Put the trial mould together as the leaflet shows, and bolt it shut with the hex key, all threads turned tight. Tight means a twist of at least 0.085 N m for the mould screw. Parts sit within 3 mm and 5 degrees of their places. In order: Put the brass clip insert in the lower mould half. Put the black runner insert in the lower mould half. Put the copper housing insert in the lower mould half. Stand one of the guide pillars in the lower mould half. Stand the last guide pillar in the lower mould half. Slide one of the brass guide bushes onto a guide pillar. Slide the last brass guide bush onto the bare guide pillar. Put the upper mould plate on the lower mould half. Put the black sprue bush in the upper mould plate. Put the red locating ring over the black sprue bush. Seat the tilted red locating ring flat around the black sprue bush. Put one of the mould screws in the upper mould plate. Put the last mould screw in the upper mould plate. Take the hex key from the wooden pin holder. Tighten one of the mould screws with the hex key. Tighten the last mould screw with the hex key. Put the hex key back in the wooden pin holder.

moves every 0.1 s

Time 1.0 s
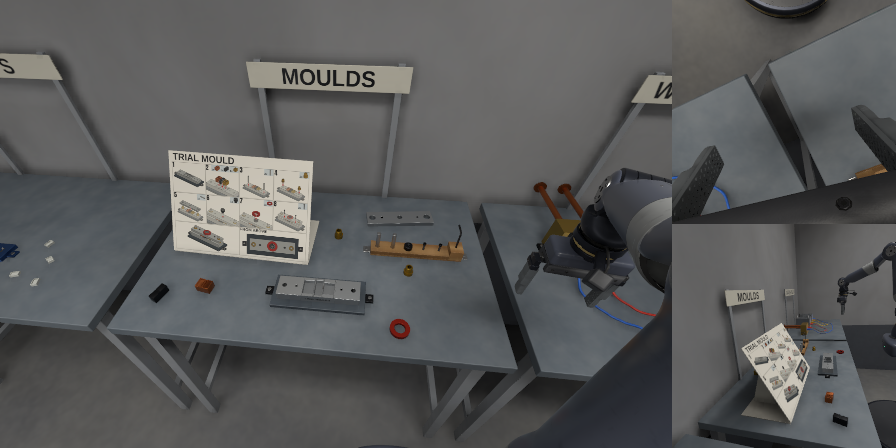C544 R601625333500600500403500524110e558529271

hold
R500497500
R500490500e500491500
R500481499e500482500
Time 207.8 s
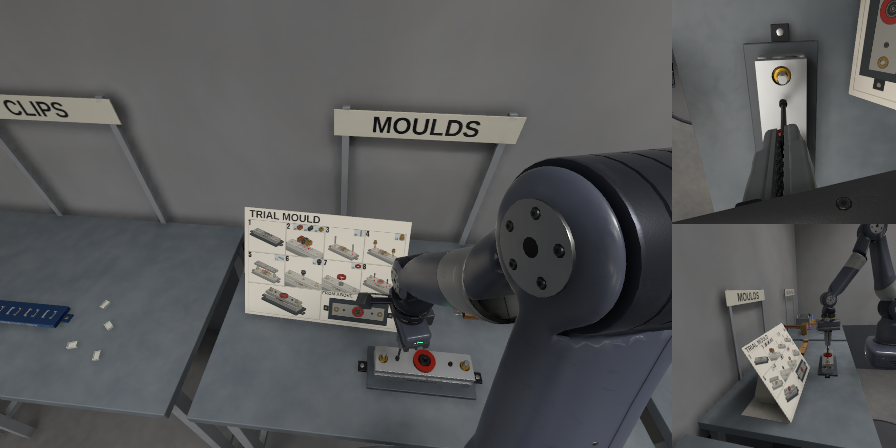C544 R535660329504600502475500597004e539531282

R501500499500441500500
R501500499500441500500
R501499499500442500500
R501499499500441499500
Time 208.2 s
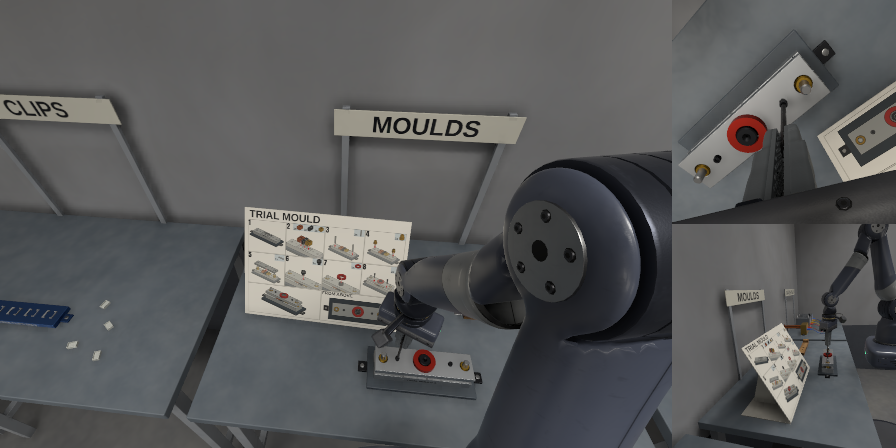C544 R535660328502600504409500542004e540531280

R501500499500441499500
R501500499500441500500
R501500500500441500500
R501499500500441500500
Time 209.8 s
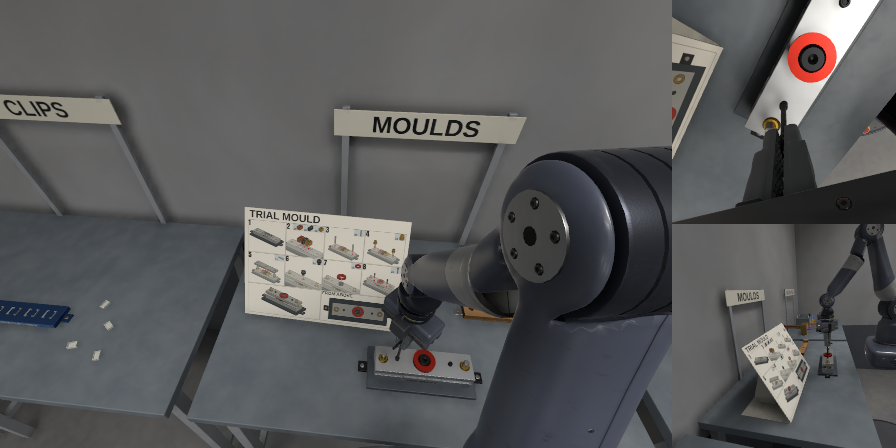C544 R536662329497600499557501418004e541532284

R501500499500557501500
R501500499500559501500
R500500499500558500500
R500500499500559500500
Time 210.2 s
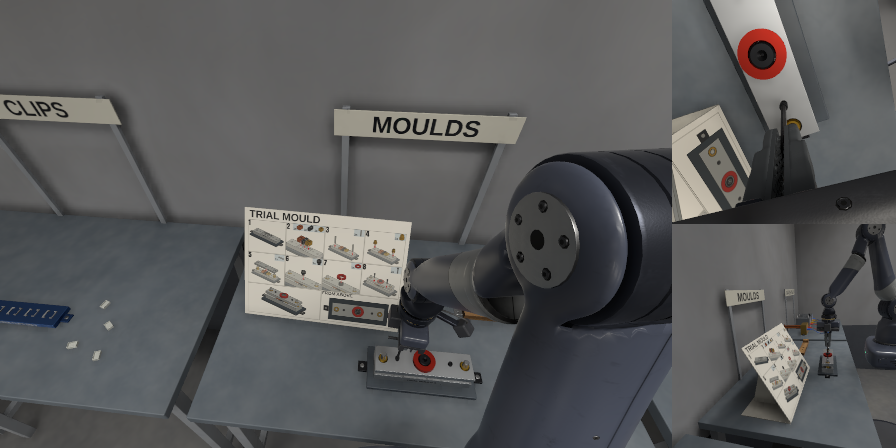C544 R536662328497600502473501404004e541531283

R500500499500559500500
R501500500500559501500
R501500500500559501500
R500500500500559500500
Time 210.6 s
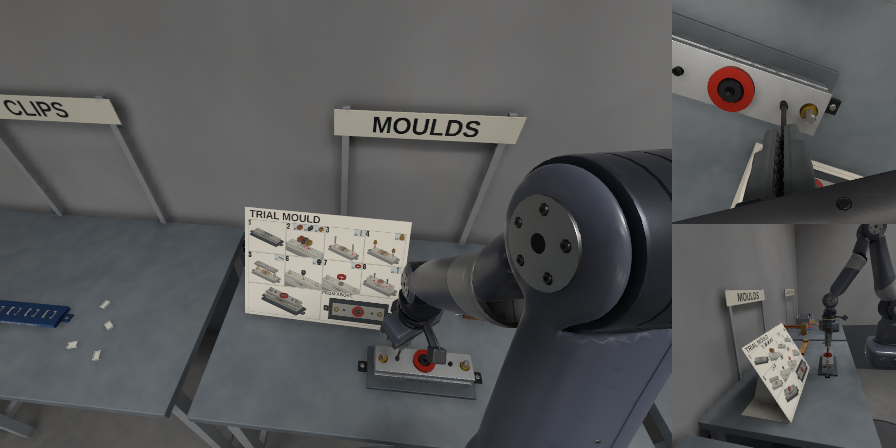C544 R536662328499600504408500460004e541531282

R500500500500560500500
R500500500500559500500
R500500500501560501500
R500500500501559500500
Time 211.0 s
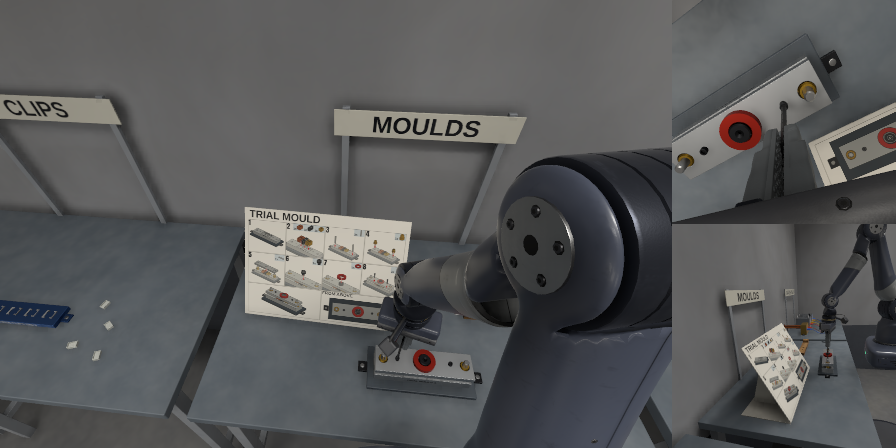C544 R535662328502600504411500546004e540531282

R501500500501560500500
R501500500500559501500
R501500500500559501500
R501500500500558500500
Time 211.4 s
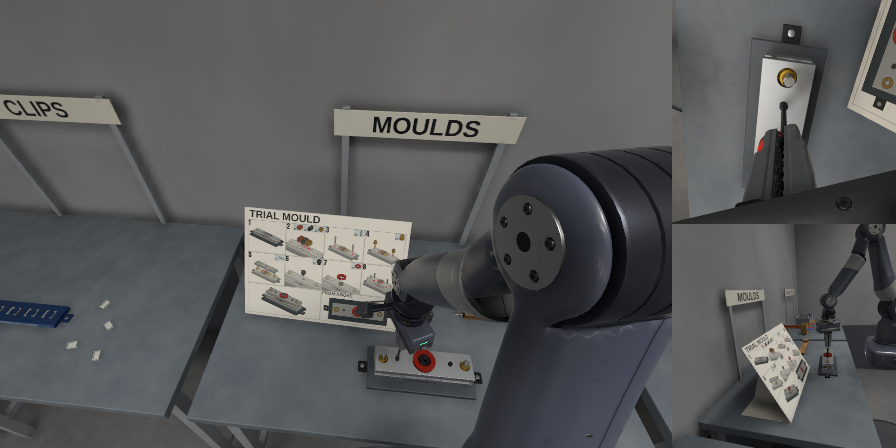C544 R535662329503600501478500598004e539532283

R501500500500560499500
R501500500500560500500
R501500500501560500500
R501500500500560500500
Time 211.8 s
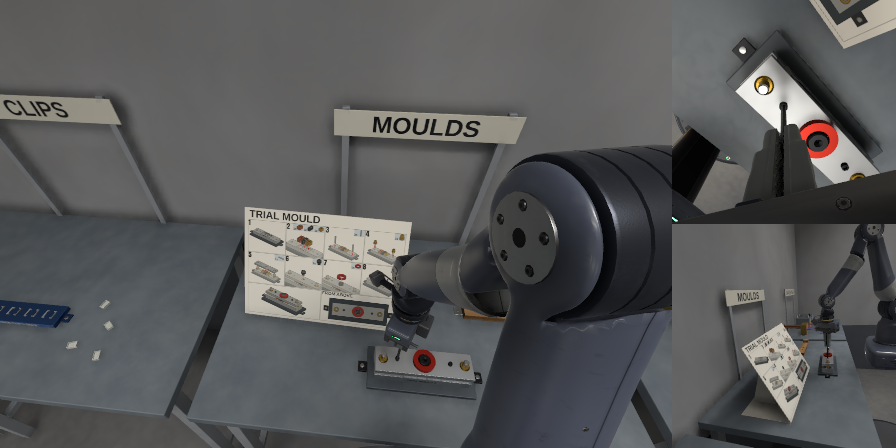C544 R535662329503600498563500578004e539532284

R501500500500559500500
R501500499500554500500
R501500499500534500500
R501500499500513500500
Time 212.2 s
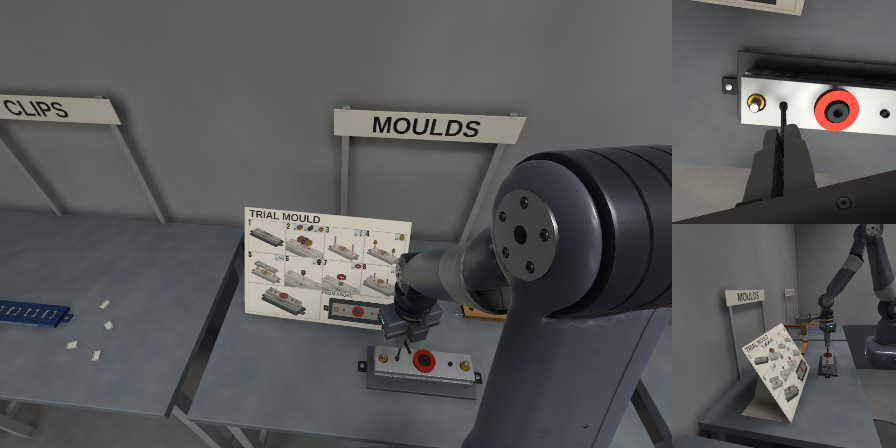C544 R535662329500600497596501526004e540532285

hold
hold
R501497499
R500494499500496499500
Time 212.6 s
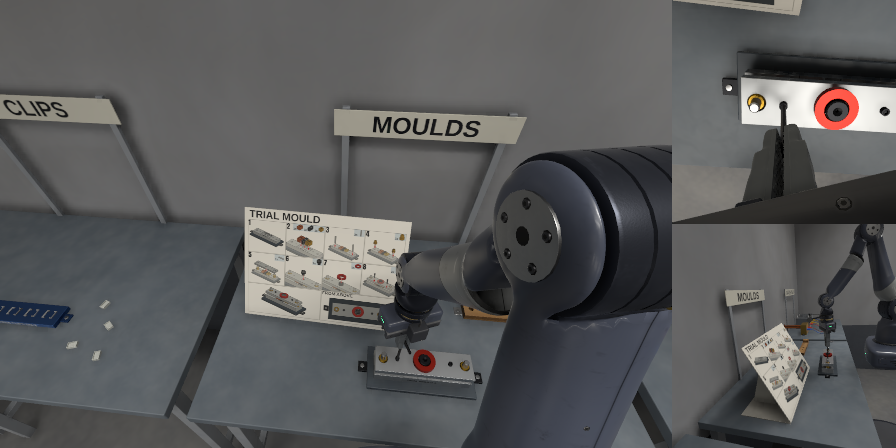C544 R536661329500600497596500526004e540532284

R500495499500476499500
R500498500500454500500
R501499500500443500500
R501499499500441500500
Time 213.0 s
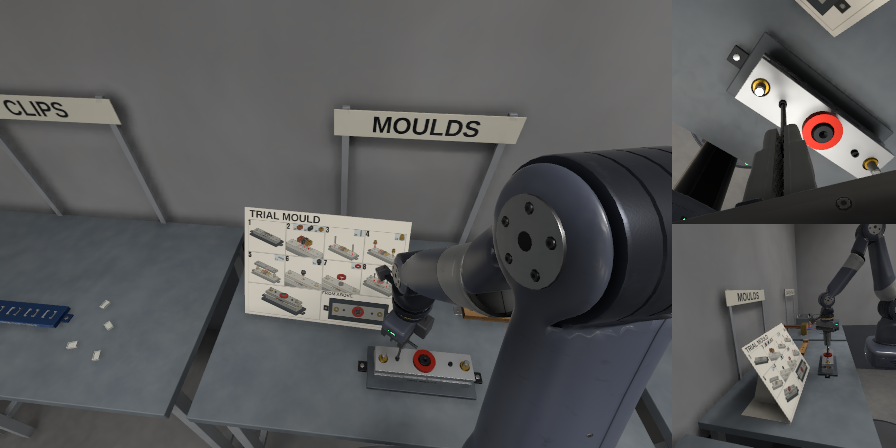C544 R535660329503600498559500581004e539532283

R500500499500441500500
R500500499500441500500
R500499499500441500500
R501499499500442500500
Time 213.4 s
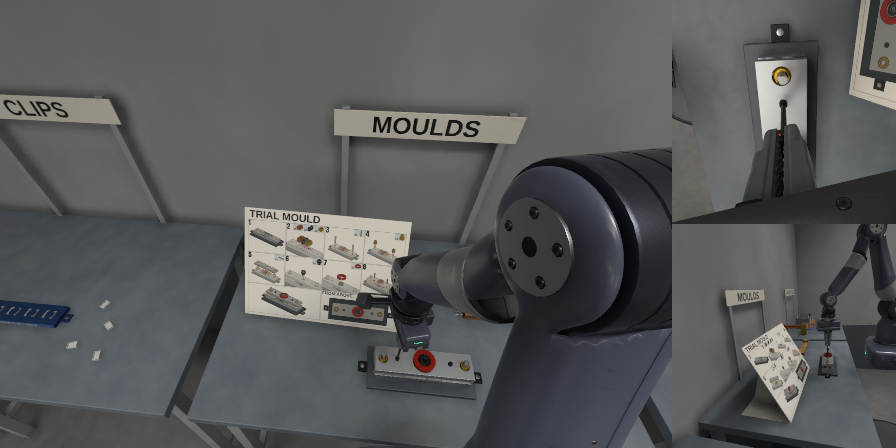C544 R535660329504600501475500597004e539531282

R501500499500441500500
R501500499500440499500
R501499499500441499500
R501499499500441500500
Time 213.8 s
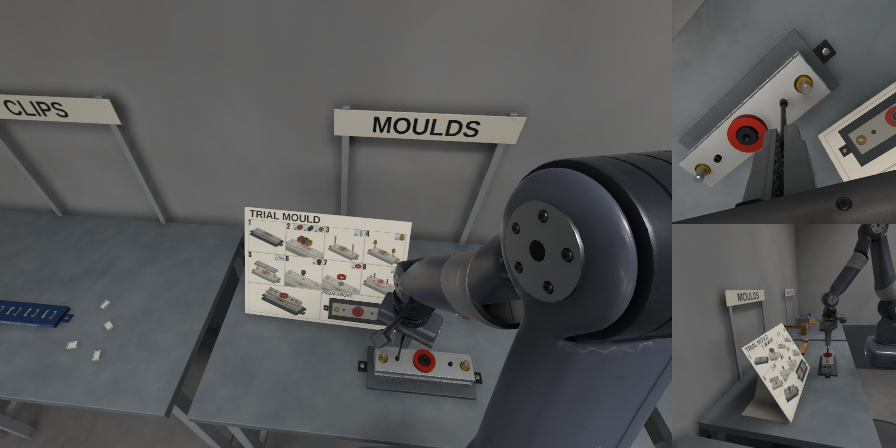C544 R535660328502600504409500542004e540531280

R501500499500441500500
R501500500500441500500
R501500500500441500500
R501500500500440499500
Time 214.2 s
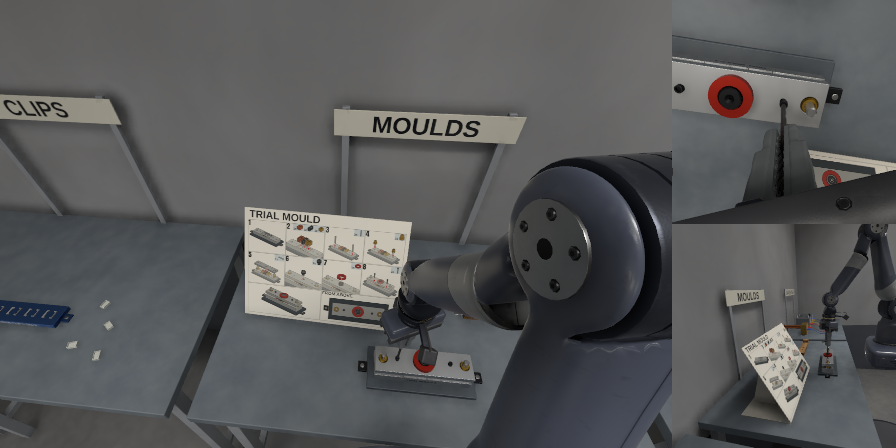C544 R536660328498600505410500456004e541531280

R501499499500441499500
R501499500500441500500
R501500500500442500500
R501500500500441500500
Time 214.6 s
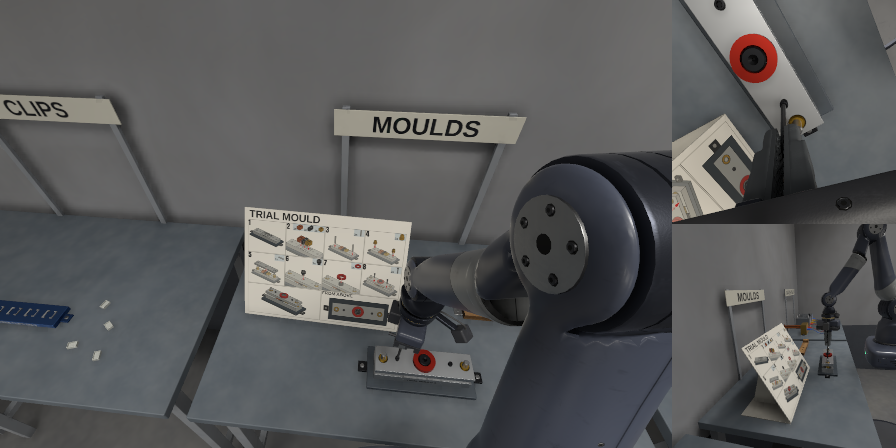C544 R536660328496600502477501403004e541531281

R500499500500440500500
R500499500500441500500
R501500500500440499500
R501501499501445500500
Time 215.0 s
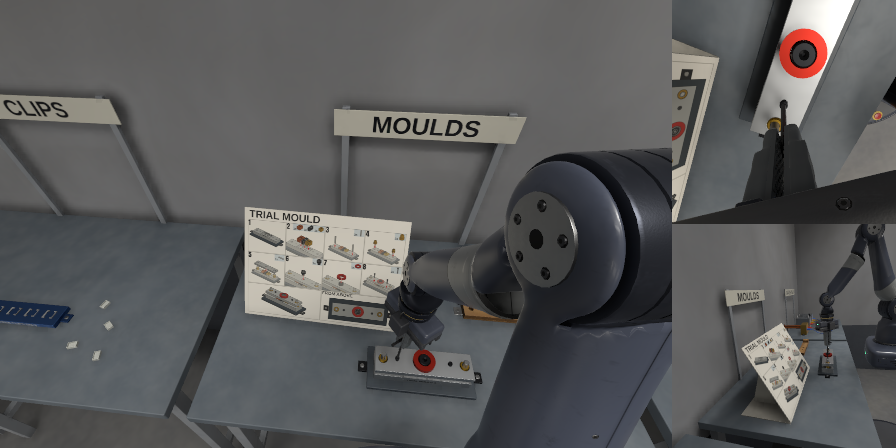C544 R536660329497600498560501420004e541532283

R500503499500465500500
R500504499500492500500
R501503500500522500500
R501501499500547501500
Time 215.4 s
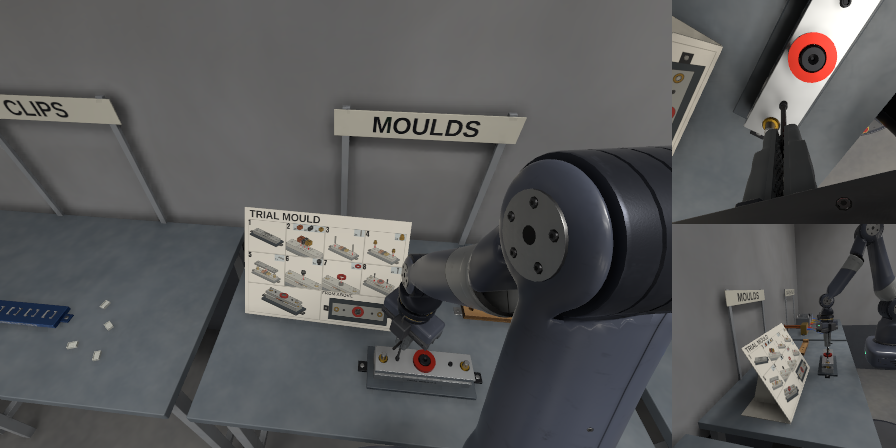C544 R536662329496600498557501418004e541532284

R501500499500558500500
R501500499500559500500
R501500499500558500500
R501500499500559500500
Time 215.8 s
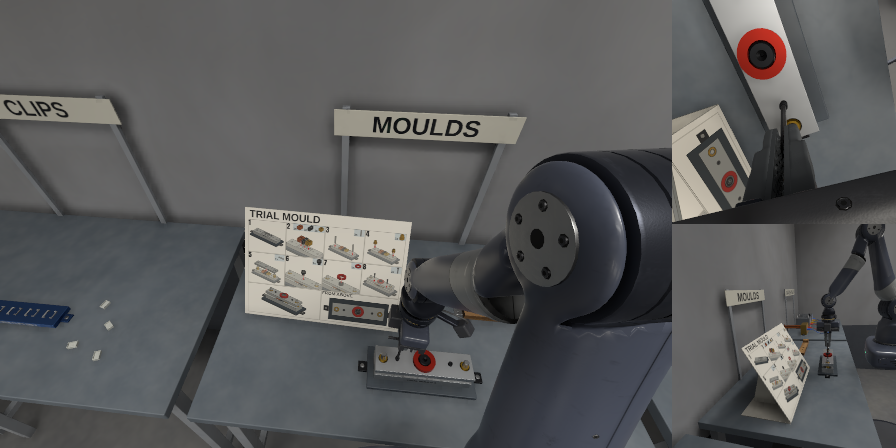C544 R536662328496600502473501404004e541532283

R500500499500559500500
R500500499500559500500
R500500500500559500500
R501500500500560501500
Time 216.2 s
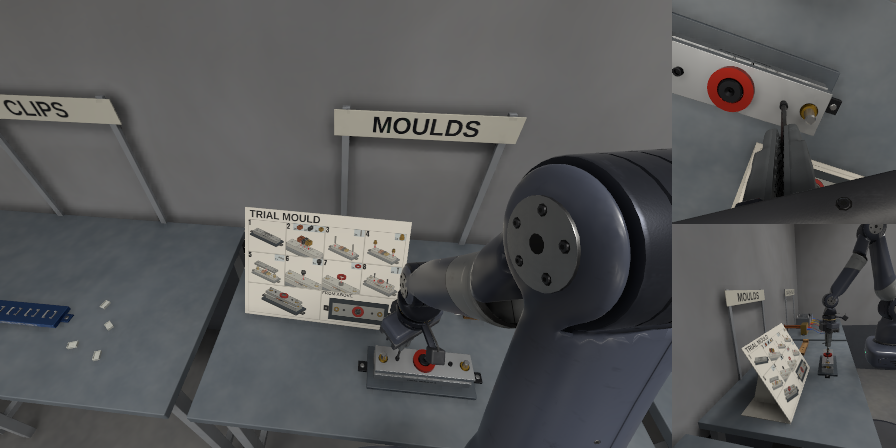C544 R535662328499600505408501460004e541531282

R501500500500559501500
R500500500500559500500
R500500500500559500500
R500500500501559500500
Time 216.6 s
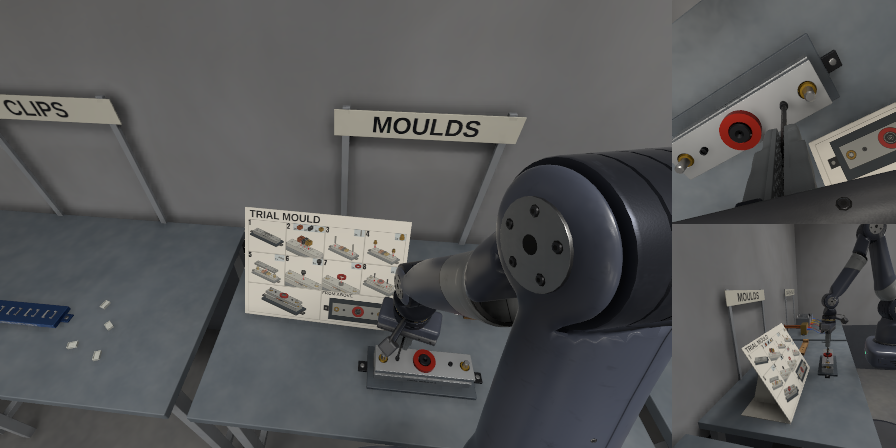C544 R535662328502600504411500545004e540531282

R501500500501560500500
R501500500501560501500
R501500500500560501500
R501500500500559500500
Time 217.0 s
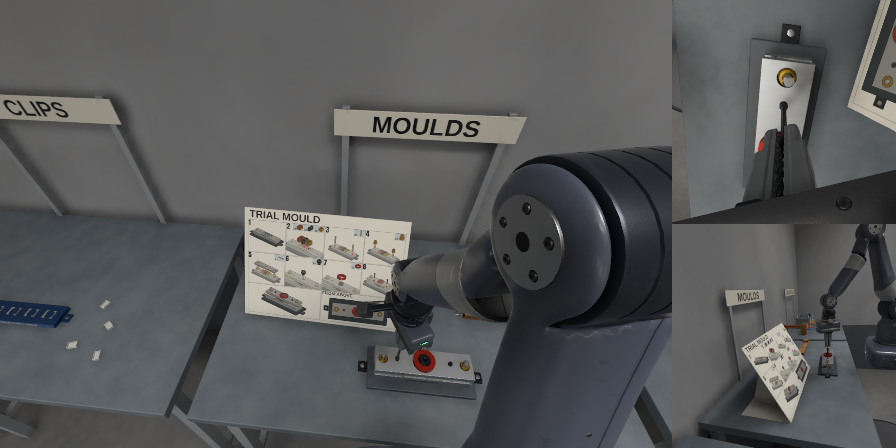C544 R535662329504600501479500598004e539532283

R501500500500559500500
R501500500500559500500
R501500500500559500500
R501500500500559500500
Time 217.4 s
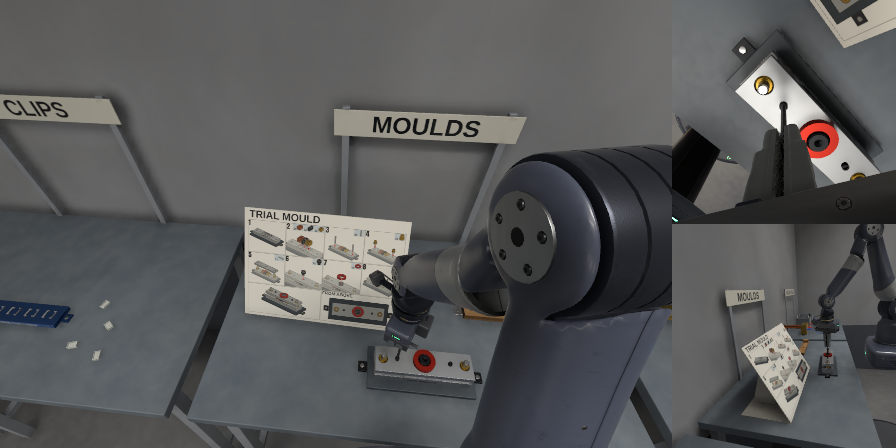C544 R535662329503600497562500578004e539532285

R501500499500559500500
R501500499500555500500
R501500500500535499500
R501500500500513499500
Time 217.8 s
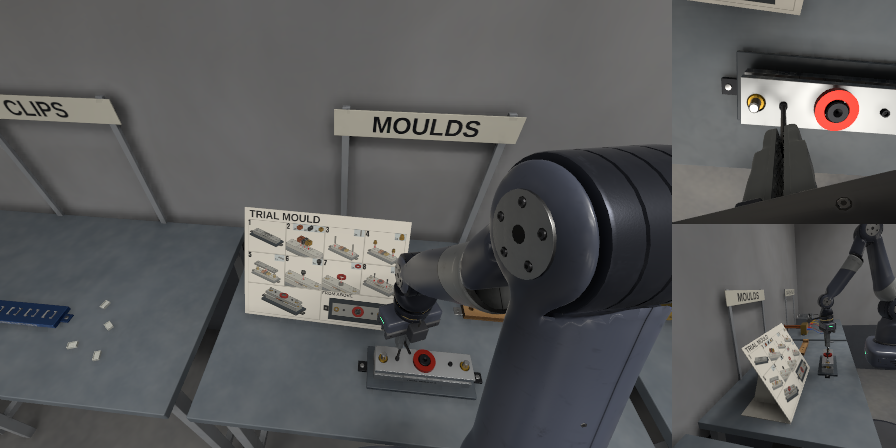C544 R535662329501600496597500526004e540533285

hold
hold
R501497499
R501494499500496500500
R500495499500476500500
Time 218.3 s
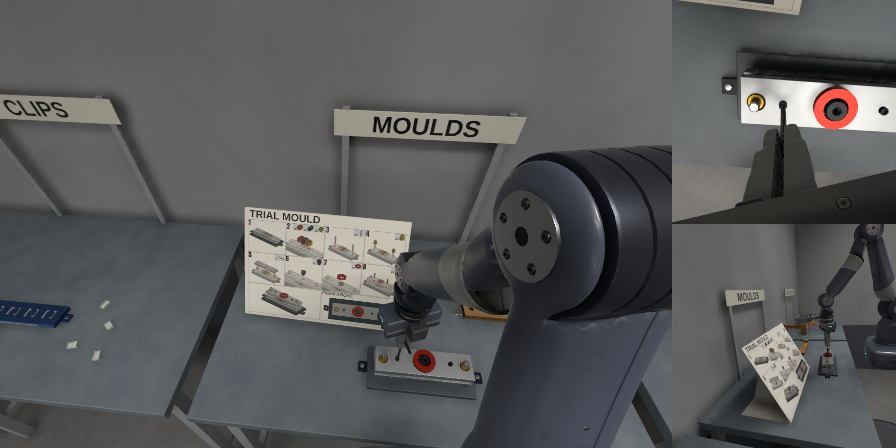C544 R536661329501600496596500528004e540532284

R500498499500453500500
R500499499500443500500
R500499499500442500500
R500500500500441500500
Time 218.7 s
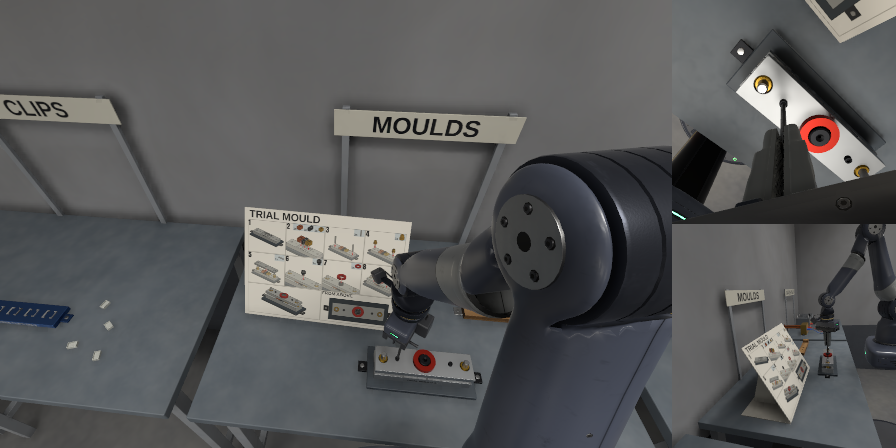C544 R535660328504600498549500587004e539532283

R501500500500441500500
R501500499500441500500
R501499498500441500500
R501499499500441500500
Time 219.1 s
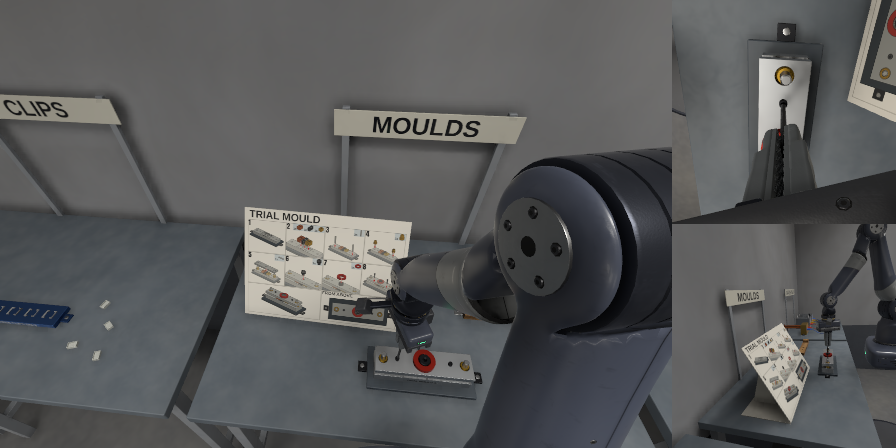C544 R535661328504600502464500593004e539531282

R501500499500441500500
R501500499500441500500
R501499499500440499500
R501499499500441499500
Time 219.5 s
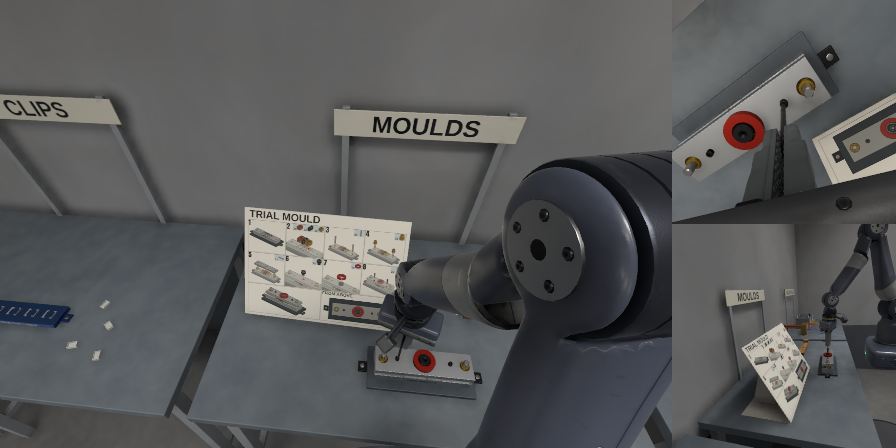C544 R535660328502600505405500532004e540531280

R500500500500441500500
R501500500500441500500
R501500500500440500500
R501499500500441500500
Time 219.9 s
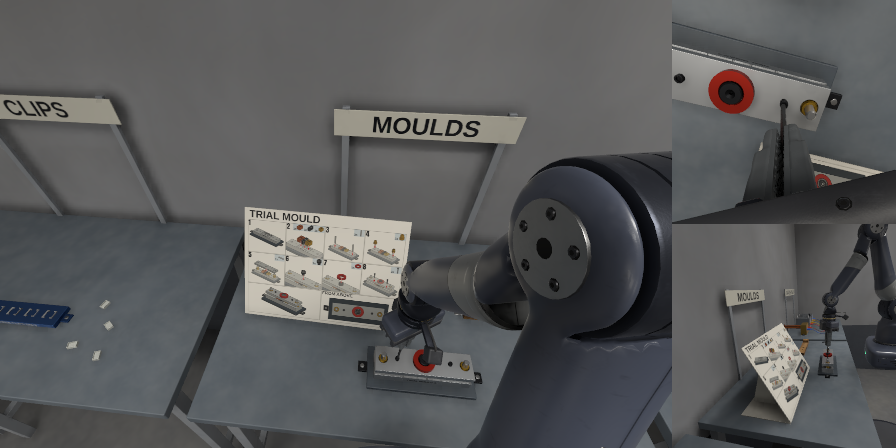C544 R536661328498600505415501447004e541531281

R501499500500440500500
R501500499500441500500
R501500499500441500500
R501500500501440499500
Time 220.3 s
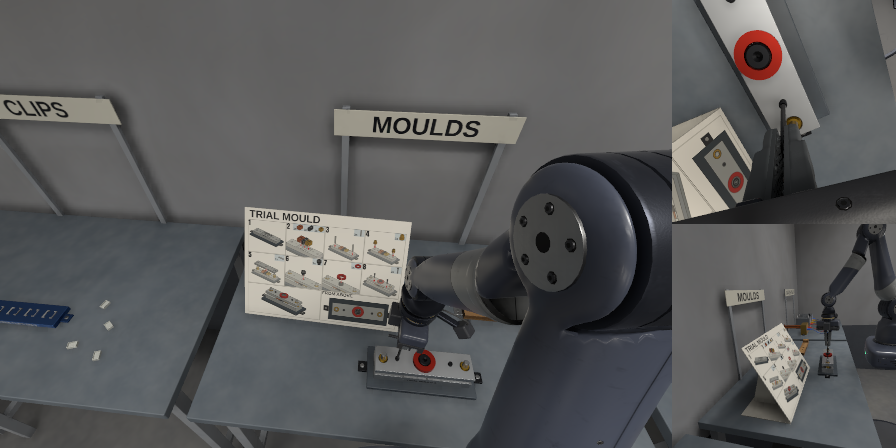C544 R536661328495600501487501401004e542531282

R500499500501440499500
R500499500500441500500
R500500500500445500500
R501503500500466500500
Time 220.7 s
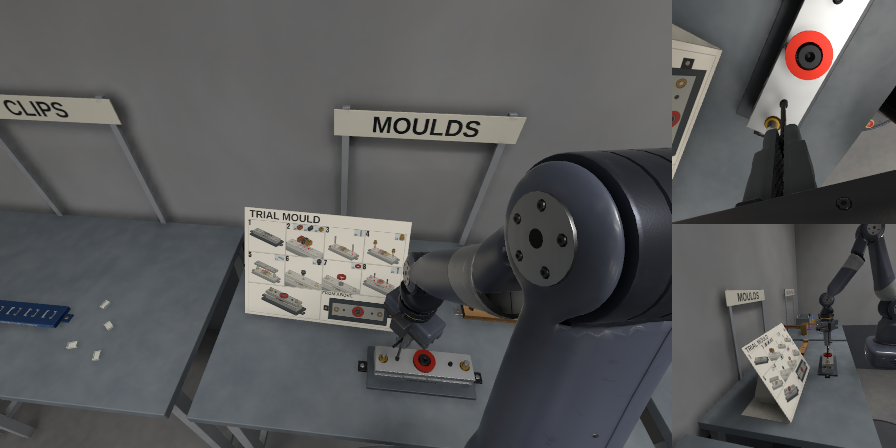C544 R536661329496600498567501426004e541532283

R501505500500491500500
R501504499500522500500
R500501499500547500500
R501500499500558500500
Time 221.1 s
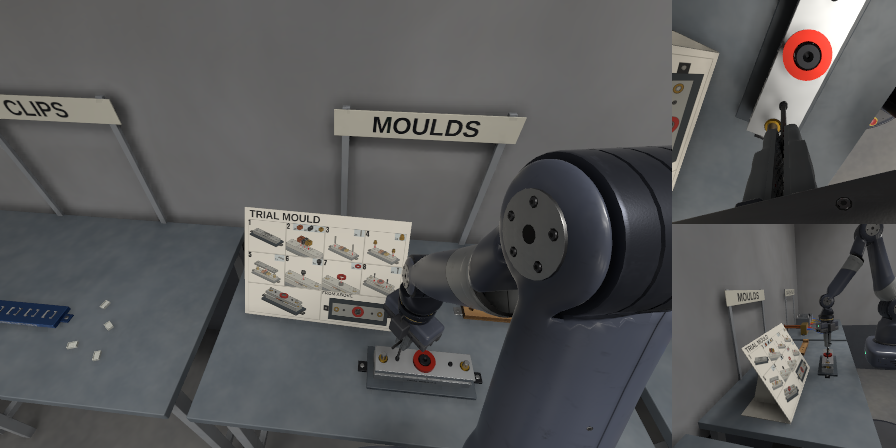C544 R536662329496600499548501412004e541532284

R501500499500559500500
R501500499500559500500
R500500499500559500500
R500500499500559500500
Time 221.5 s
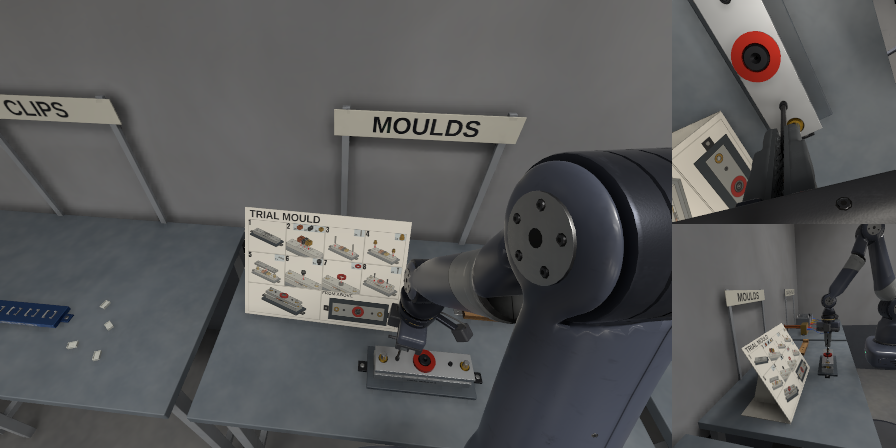C544 R536662328496600503462501407004e541532283

R500500499500559500500
R501500500500559501500
R501500500500559501500
R500500500500560500500
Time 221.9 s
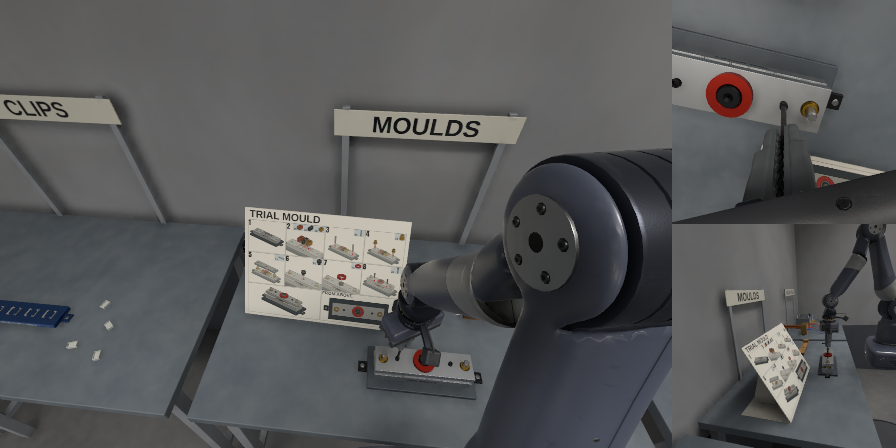C544 R536662328499600505405500470004e541531282

R500500500501560500500
R500500500501559500500
R501500500501559501500
R501500500500560501500
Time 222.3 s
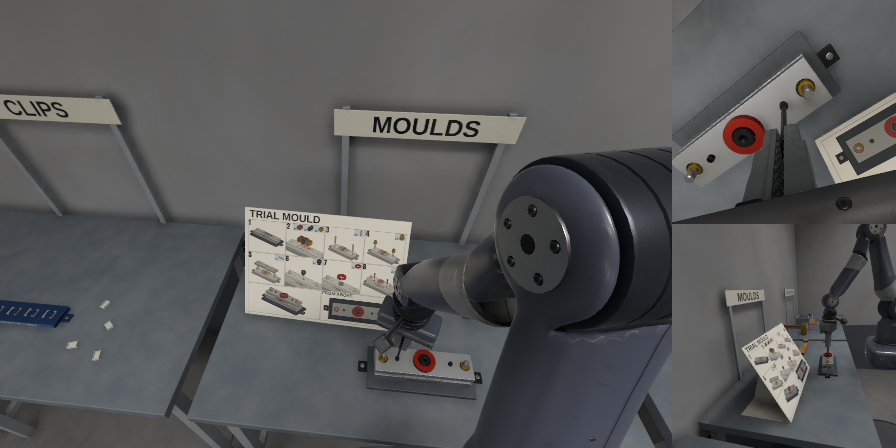C544 R535662328503600504417500555004e539531282

R501500500500559500500
R500500500500559500500
R501500500501559500500
R501500500500560500500
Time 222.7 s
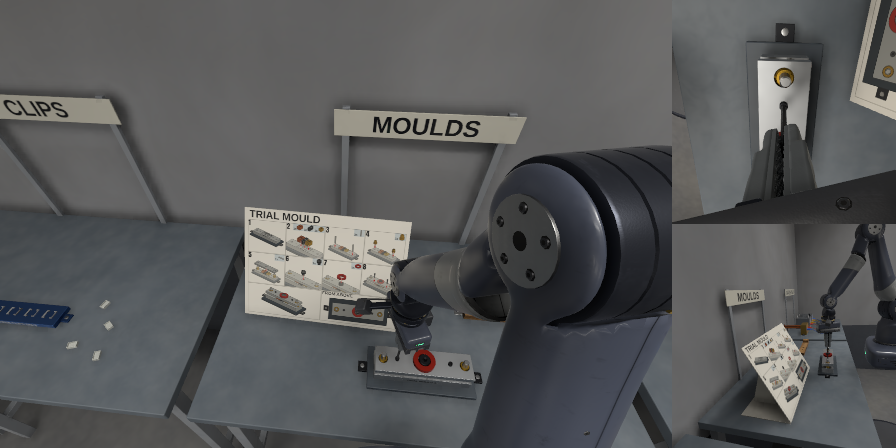C544 R535662328504600501489500599004e539532284

R501500500500560500500
R501500500500559500500
R501500500500560500500
R501500500500560500500
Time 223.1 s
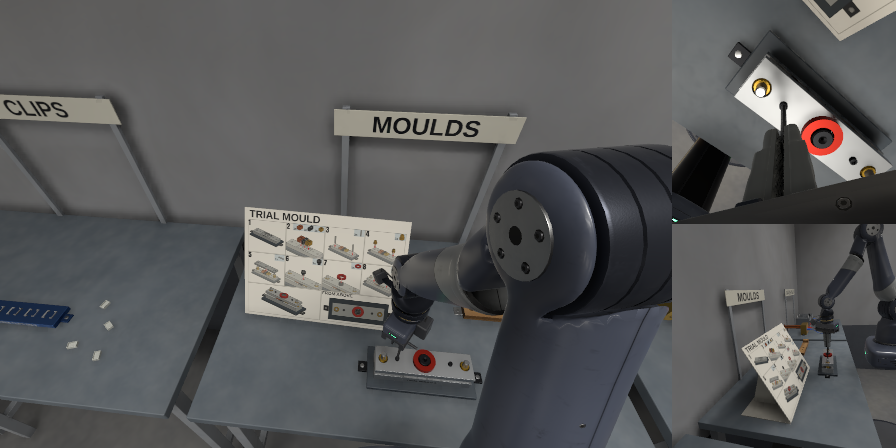C544 R535662329503600497571500571004e539533285

R501500499500555500500
R501500499501534500500
R501500499500513500500
hold
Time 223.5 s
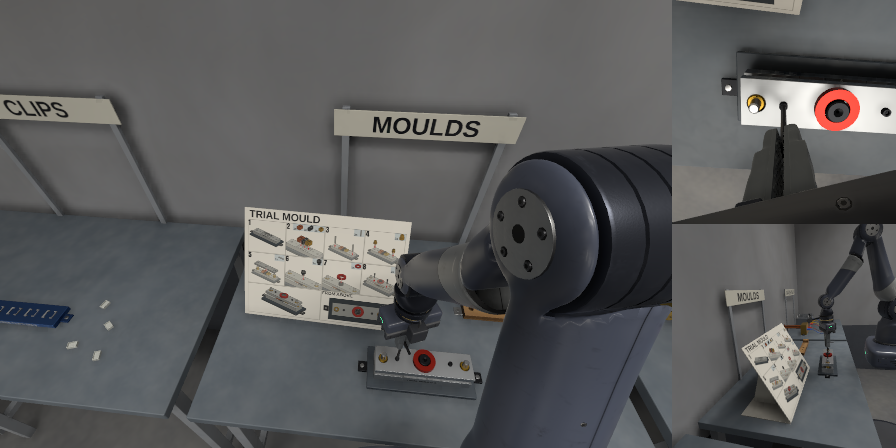C544 R535662329500600496597501525004e540533285

hold
R501497499
R500494499500495499500
R500495499500475499500
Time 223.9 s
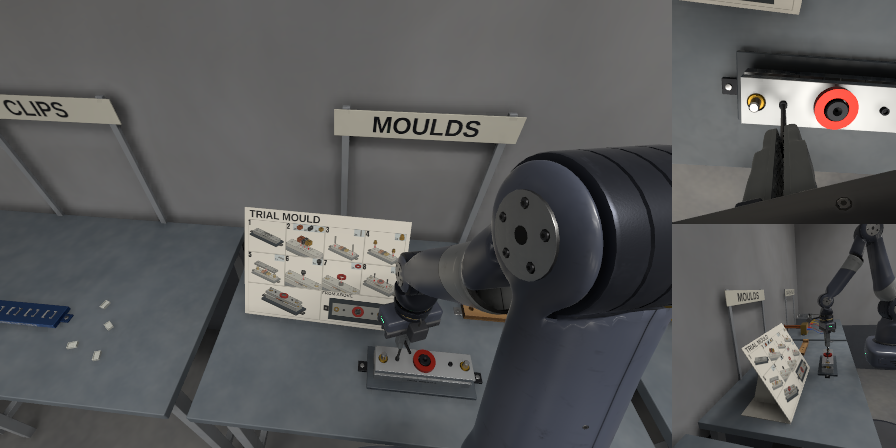C544 R535661329501600496596500528004e540532284

R500498500500454500500
R501499500500443500500
R500499499500441500500
R500500498500441500500
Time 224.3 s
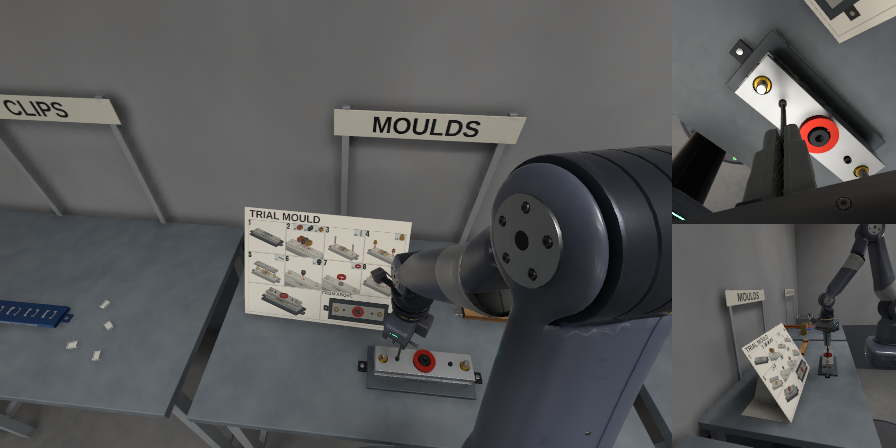C544 R535661329504600498549500587004e539532283

R501500499500441500500
R501499500500441500500
R501499499500441500500
R501500499500442500500
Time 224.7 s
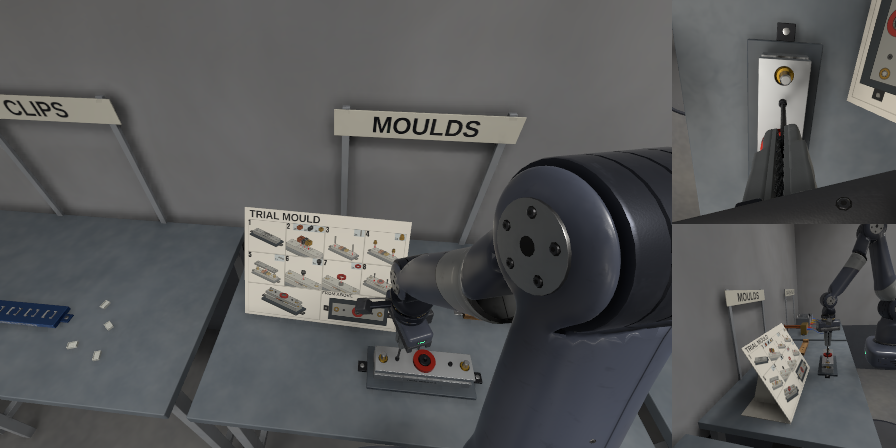C544 R535661329505600502464500593004e539531282

R501500499500441500500
R501499499500440500500
R501499499500441500500
R501500499500441499500
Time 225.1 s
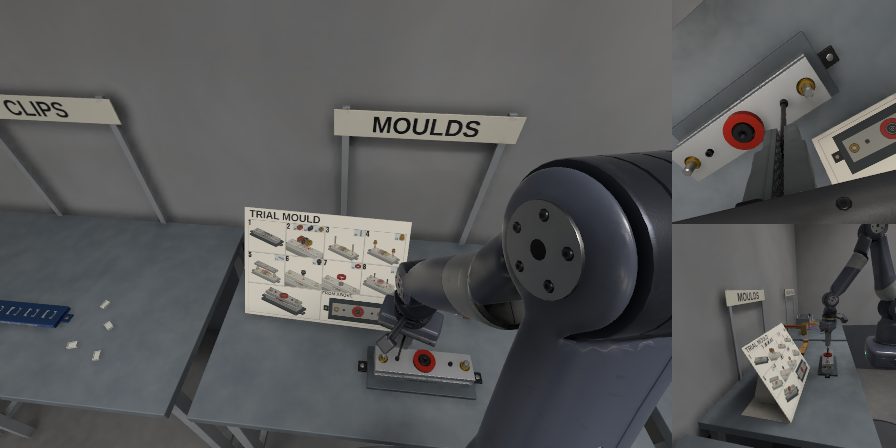C544 R535661328502600505405500531004e540531281

R501500500500441499500
R500499500500441500500
R501499500500441500500
R501500499500440500500
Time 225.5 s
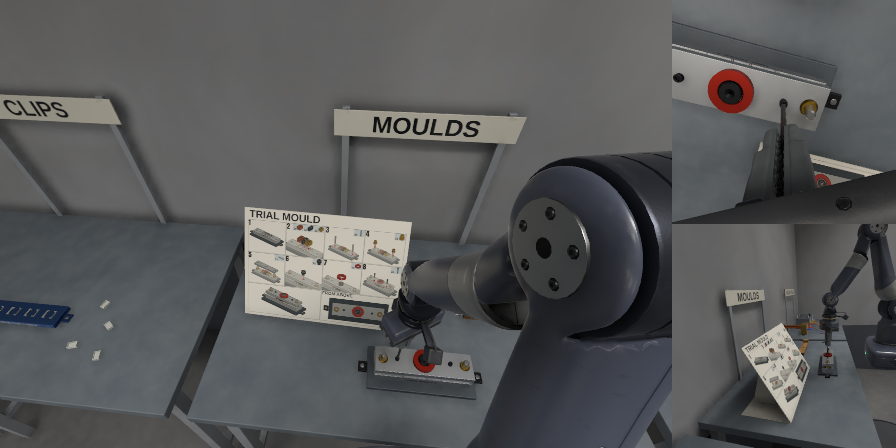C544 R536661328498600505415501447004e541531281

R501500499500441500500
R501500500500441500500
R501499500500440500500
R501499500500440499500
